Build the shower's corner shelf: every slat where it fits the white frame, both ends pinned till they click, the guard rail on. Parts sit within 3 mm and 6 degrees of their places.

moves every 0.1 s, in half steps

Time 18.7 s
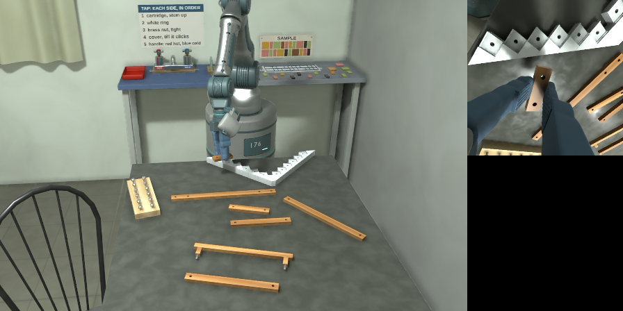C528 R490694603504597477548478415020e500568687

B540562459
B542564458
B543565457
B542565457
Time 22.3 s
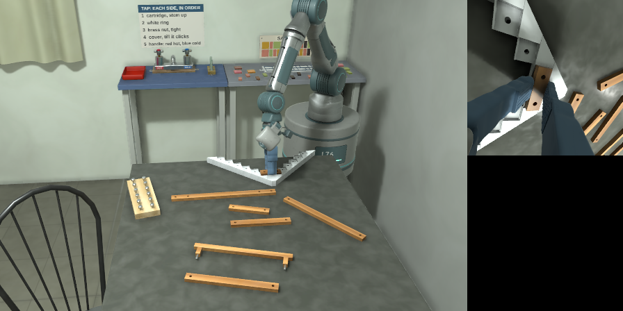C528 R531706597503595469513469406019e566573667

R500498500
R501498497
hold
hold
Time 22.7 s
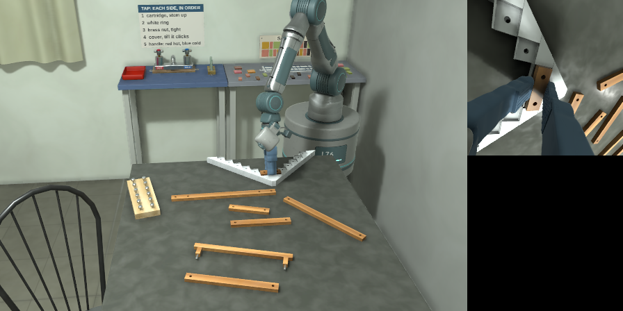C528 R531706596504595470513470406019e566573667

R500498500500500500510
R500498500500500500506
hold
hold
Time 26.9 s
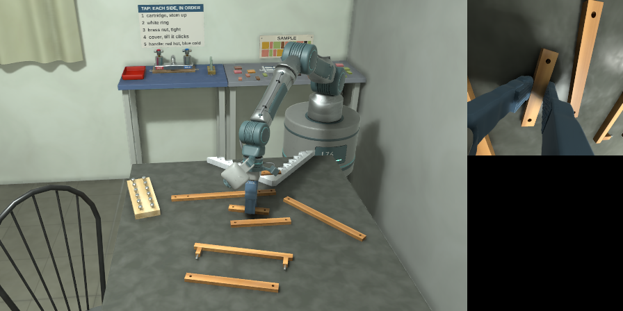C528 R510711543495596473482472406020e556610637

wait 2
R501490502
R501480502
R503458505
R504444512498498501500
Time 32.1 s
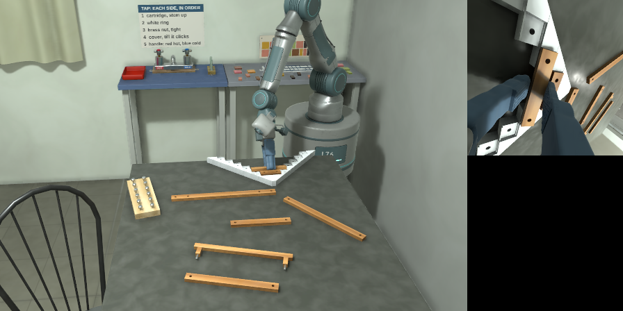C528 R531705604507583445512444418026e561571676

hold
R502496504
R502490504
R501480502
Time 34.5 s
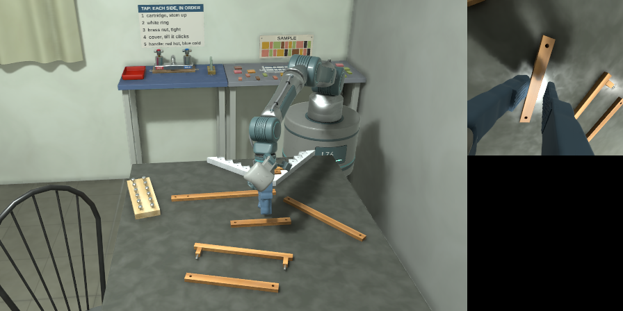C528 R521700528502596473508473404026e560619630

hold
hold
hold
R503504501
R502512499
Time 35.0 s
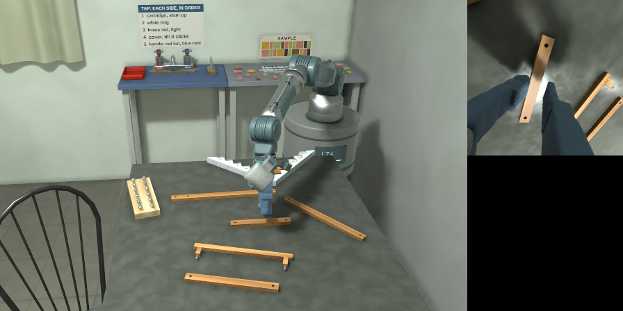C528 R521701528502596472508472404026e560619630

R503526496
R503534496
R504538498
R502530499
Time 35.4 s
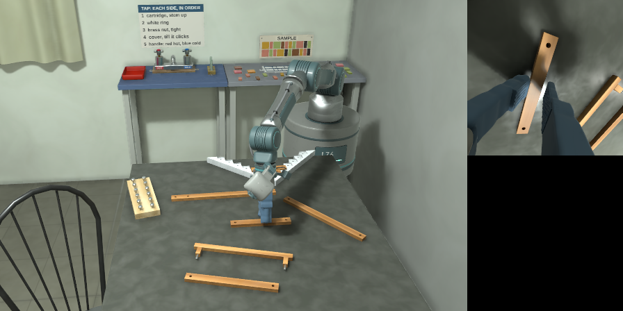C528 R522708526502596472508472404026e560623628

R503522501
R501512502
hold
R501500502500500500474
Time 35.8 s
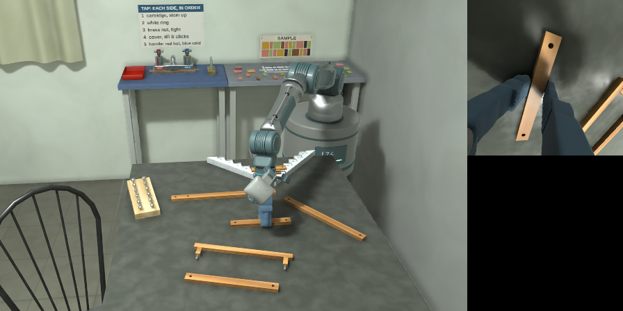C528 R522711526502596472508472404025e559625628

hold
hold
hold
hold
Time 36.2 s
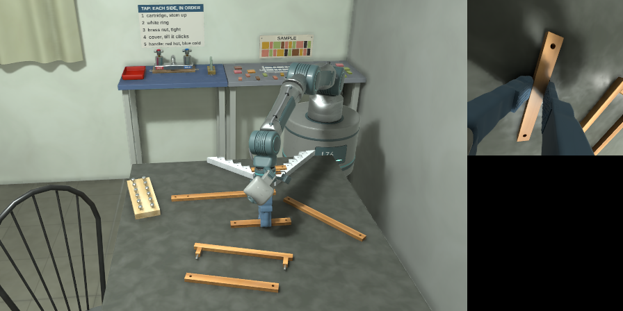C528 R521711526502596472508472404020e559626628

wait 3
R502490504
R502480504
R503460505
R504446512
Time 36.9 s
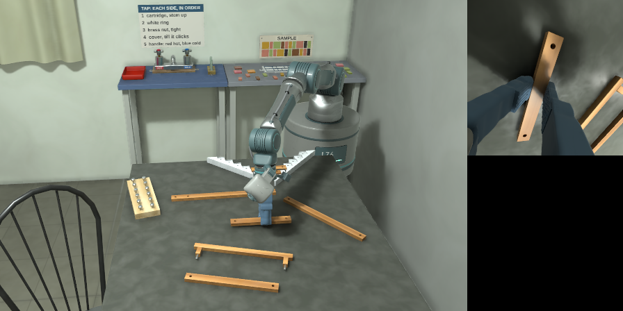C528 R522708526502596472508472404020e559624628

R505440529498498501500
R507446550496498500500
R510458578493498499500
R511470597491498500500
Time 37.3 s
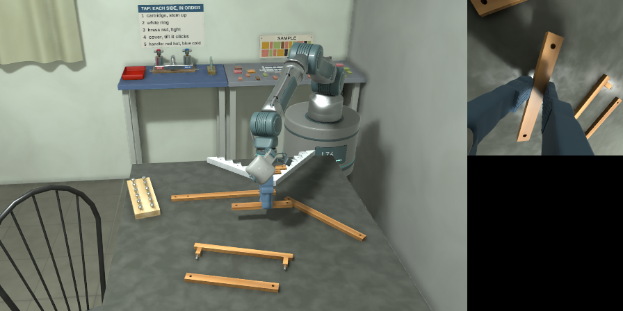C528 R523698535502595469510469405020e561606636

R514482612491498500500
R515484615491498500500
R516488617491498500500
R515490615491498500500
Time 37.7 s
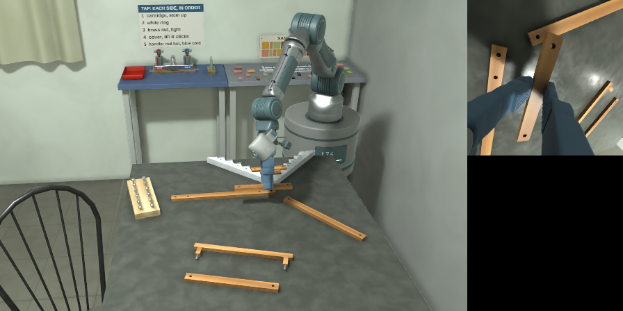C528 R525695557502592462511462408020e564585652

R515496615491498500500
R515498615491498500500
R515502618491496500500
R514504616491496500500
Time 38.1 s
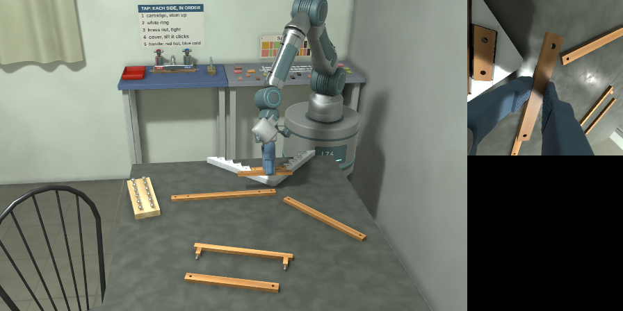C528 R528695580502589455512455412020e567573667

R515508615490496498500
R516508613490498498500
R515508602493498499500
R513506588494498501500
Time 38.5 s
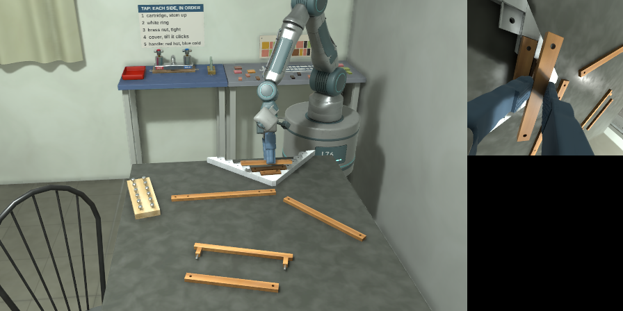C528 R530697602503586449513449415020e568567679

R509504563496498500500
R507502541497498499500
R503500519
hold
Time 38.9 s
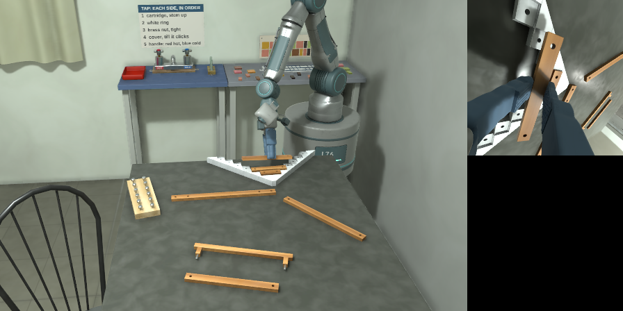C528 R532698611503585447514447416020e568565683

hold
R503496501
hold
R501504502496500500500
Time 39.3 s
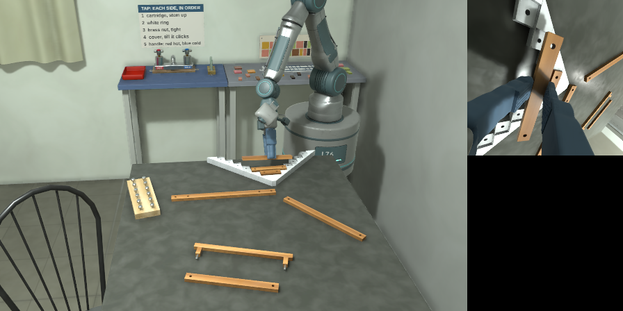C528 R532698611503585447514447416020e568565683

R501518502493500499500
R501528502493500499500
R503526501
R504518503
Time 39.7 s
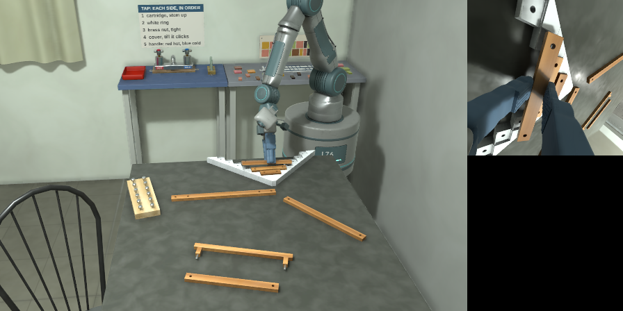C528 R532703611504583444514444418020e564567681

R506510504
R506504504
R505500502
R504500503499500498500
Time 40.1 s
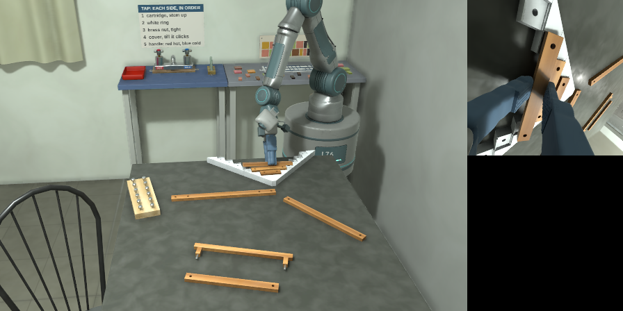C528 R532704611504583444514444418020e563568680

R502502504500500496500
R502504504501500493500
R501502502
R501500502501500497500
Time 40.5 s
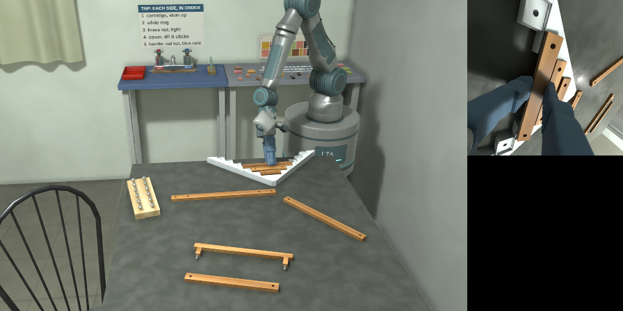C528 R532705611507583444512444418020e562569679

R500498504
hold
hold
hold
R501498502500500500510
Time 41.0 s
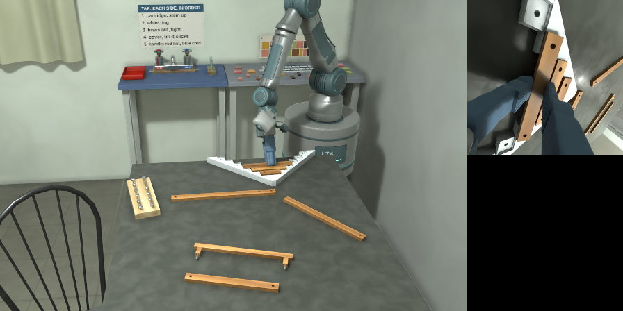C528 R532705612507583445512444418020e561569679

R501498502498500501505
hold
hold
R502496504
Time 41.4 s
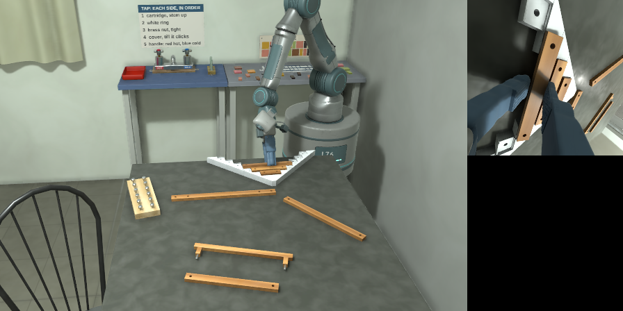C528 R532705611507583444512444418026e561569679

R502490504
R501478502502500499500
R503462496505502497500
R504452489509506496500
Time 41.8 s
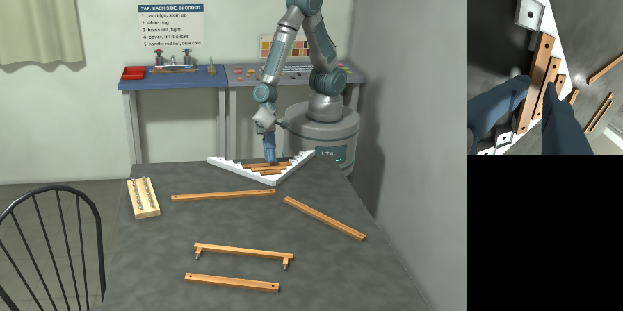C528 R532701611508584446510445417026e564567681

R507452474515514495500
R510458457520522495500
R513472437521530496500
R515482423518536500500
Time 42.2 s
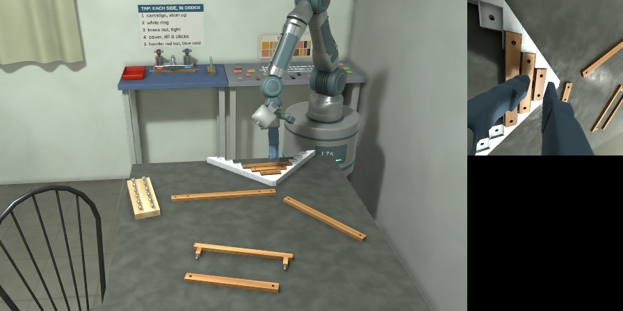C528 R534694601503590456495456410026e571565680

R517490418514538502500
R515490419511538504500
R516492420511540504500
R517490418509540504500
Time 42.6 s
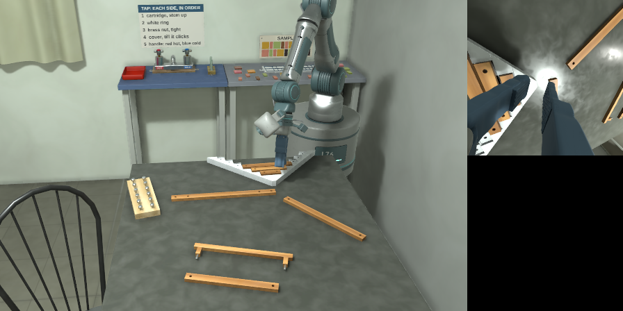C528 R537692584491593465472464411026e576568671

R518492415509542504500
R516492416506542504500
R515496414504542503500
R518498415501542502500
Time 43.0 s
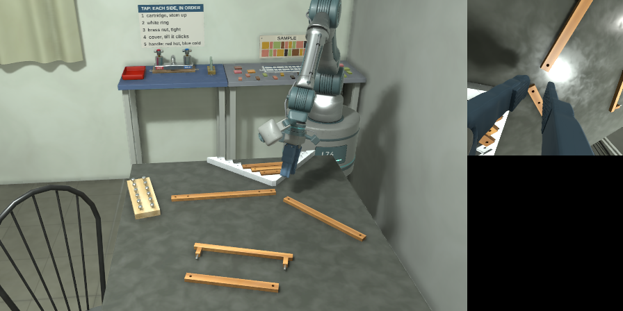C528 R540692566481595474448467421026e579575658

R519502414499542503500
R519504414498542501500
R517506413497540499500
R517506413496540497500
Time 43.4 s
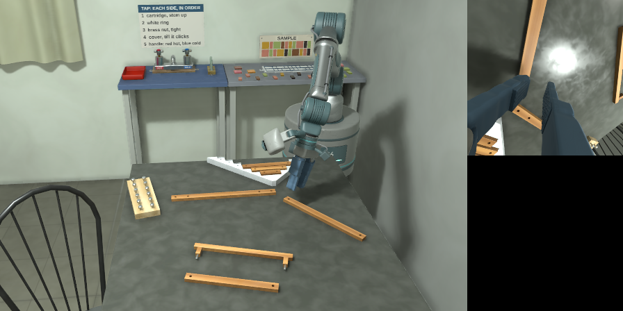C528 R544693549475595480428468439026e581585645

R519506412498540496500
R519506414500540496500
R519504421502538495500
R517504431500534496500
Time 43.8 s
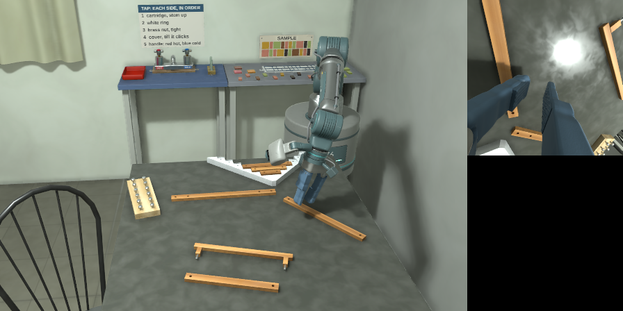C528 R547695532474596488413471460026e583603631

R514500448500524496500
R508500467498516496500
R504496485499508498500
hold
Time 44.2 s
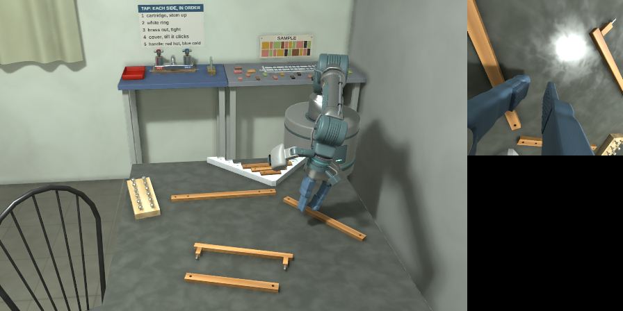C528 R549695525475596491408473470026e583616624

hold
hold
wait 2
B499499501
B497496502
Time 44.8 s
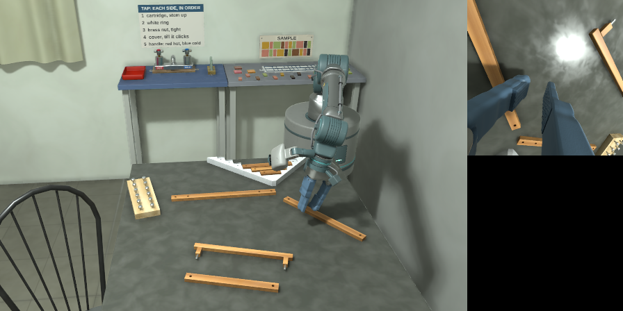C528 R549695525475596491409473469026e583616624

B495491505
B492486507
B490482509
R502498504 B487478511
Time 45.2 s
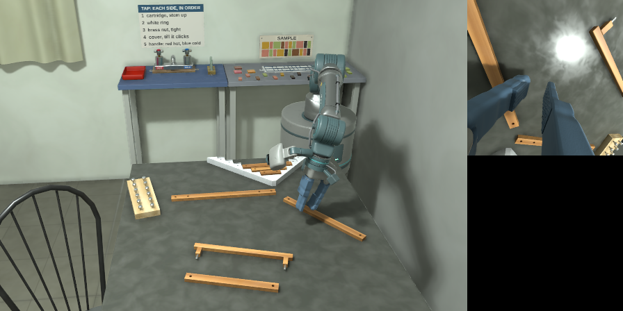C528 R547695527475596490409473468026e579616626

B485475514
B483470516
B481466518
B479462520
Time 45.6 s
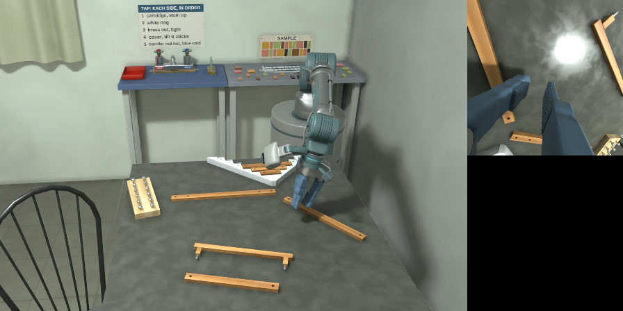C528 R543695530475596489411473464026e571616630

B476459522
B475456523
B473452525
B471449527
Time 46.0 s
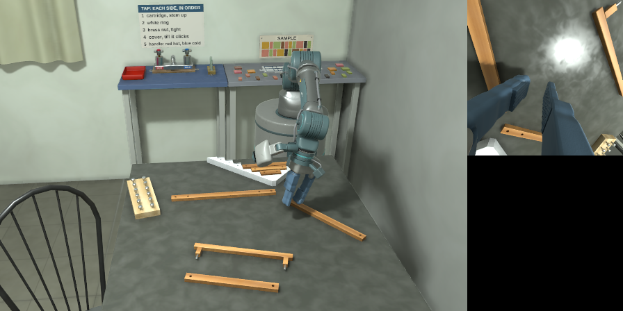C528 R537695534476596488413473458026e559616635

B469446529
B468443530
B467440531
B466438532
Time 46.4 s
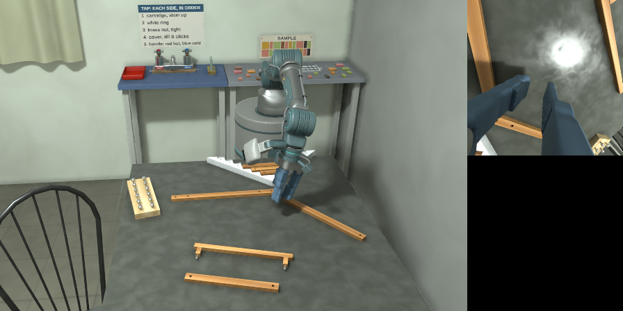C528 R530695538477596486416473452026e542616641

B464436533
B463434535
B462433536
B462431536
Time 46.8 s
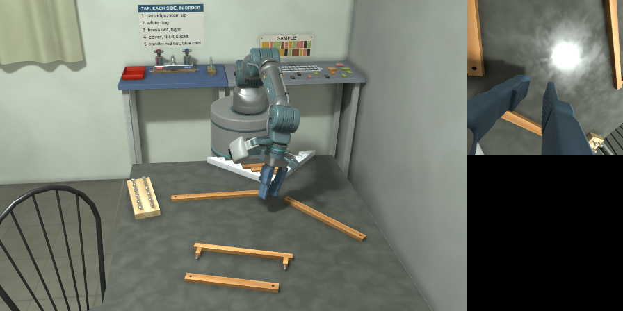C528 R519695543479596484422473444026e522616647

B462430536
B461429537
B460428538
B460428538
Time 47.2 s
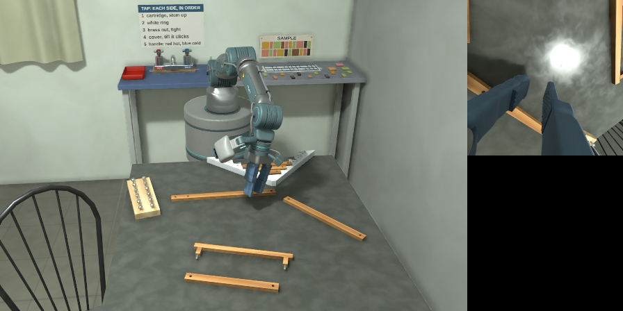C528 R508695547480596482428473436026e500616651

B460428538
B461428538
B461428538
B461429537
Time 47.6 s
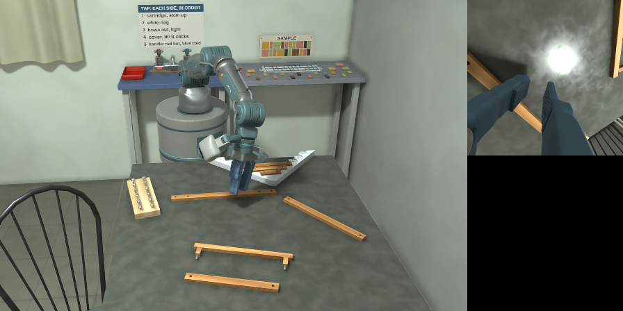C528 R496695550483596480435473429026e478616652

B461430536
B462431536
B463433535
B464435534
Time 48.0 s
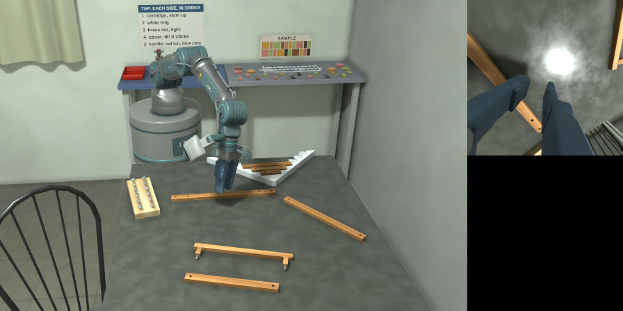C528 R485695551485596478443473422026e456616651

B465437533
B466438533
B467441531
B468444530
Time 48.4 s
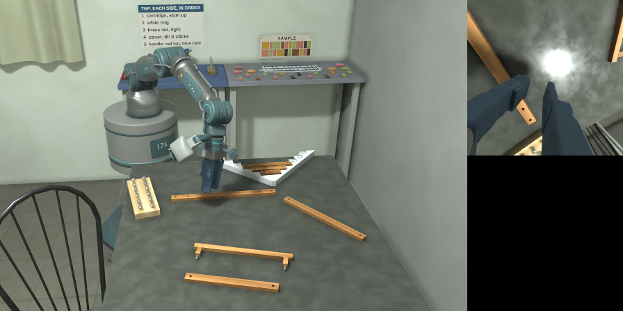C528 R474695551487596477450473418026e437616648

B470447528
B472450527
B473453524
B475456523
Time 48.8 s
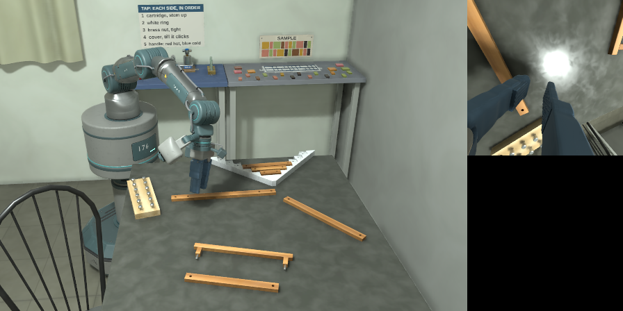C528 R467695551488596476456473414026e421616645

B477460521
B480464519
B481468517
B483471515
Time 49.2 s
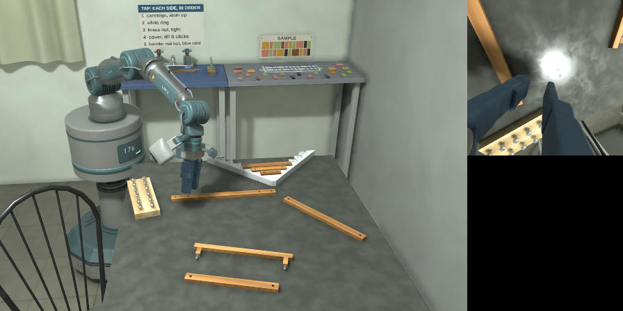C528 R460695550490596475461473412026e410616641

B486475513
B488479511
B491484509
B493488507
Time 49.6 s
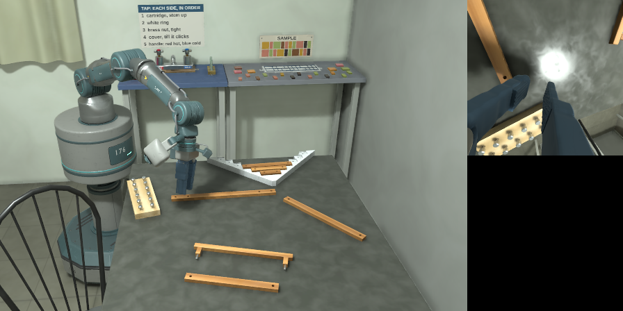C528 R456695550491596475464473411026e403616639

B496492504
hold
hold
hold
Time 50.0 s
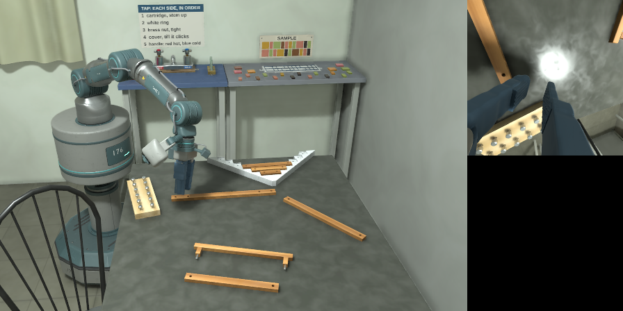C528 R455695549491596475465473410026e402616638

hold
B502496501
B505489503
B509480506
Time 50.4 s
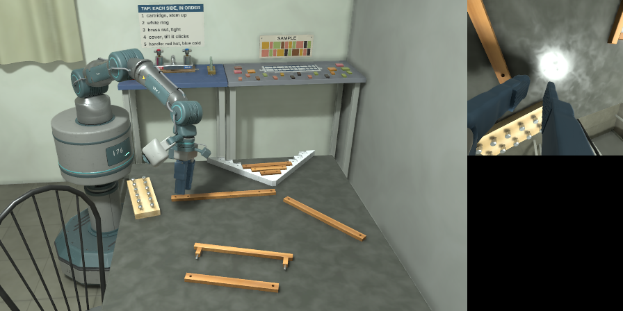C528 R455695548491596475465473410026e401616637

B514472508
B518464510
B522456512
B525449515
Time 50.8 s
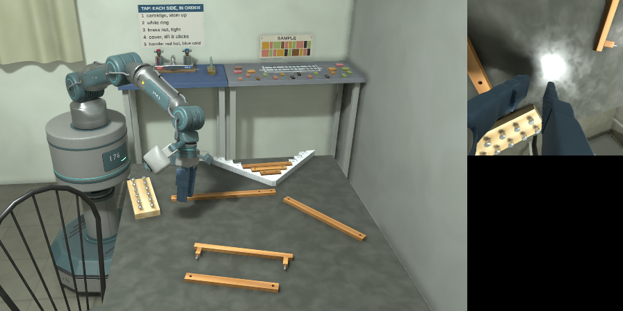C528 R458695536492596474467473409026e402617624

B529444516
B531440517
B533436518
B533433519
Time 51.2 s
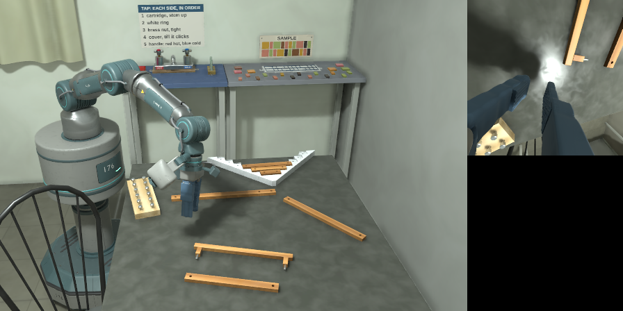C528 R464695516493596474472473408026e404617601

B534432519
B534433519
B534434519
B533436519
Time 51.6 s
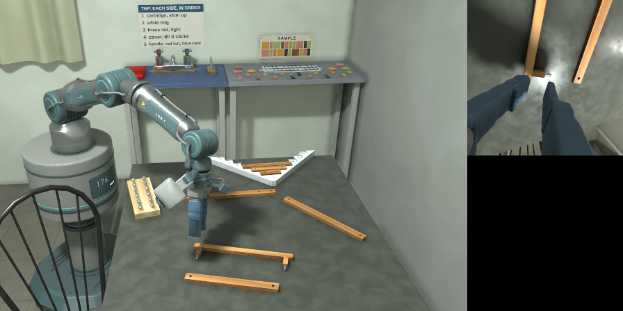C528 R472695493494596474477473407026e407616574

B531440517
B528445516
B525450514
B521457513
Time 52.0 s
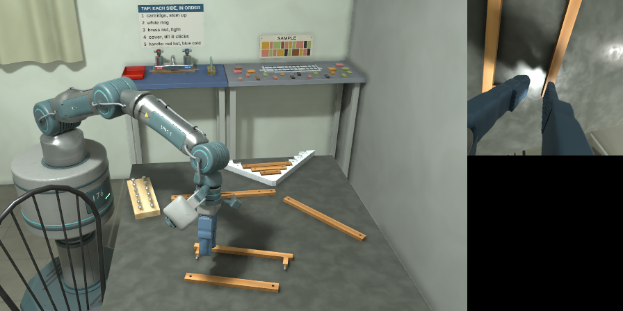C528 R479695474495596474481473406026e411616553

B518464510
B514473508
B510481505
B505490503
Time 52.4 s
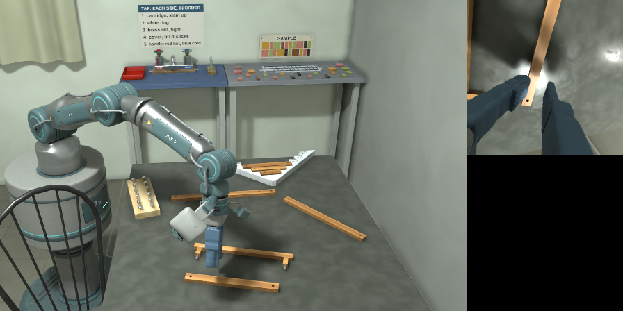C528 R484696464496596474483473405026e414616541

hold
hold
hold
hold
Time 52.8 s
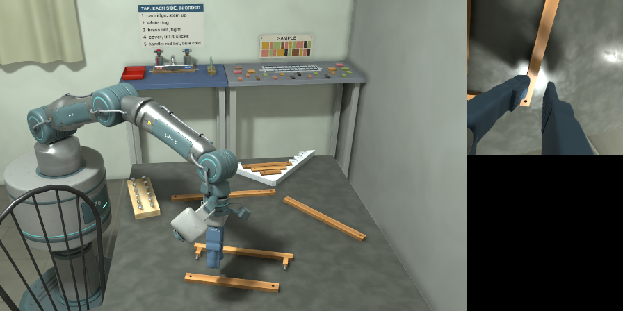C528 R484695464496596473483473405026e414616540

hold
hold
hold
R498504505
R499512507
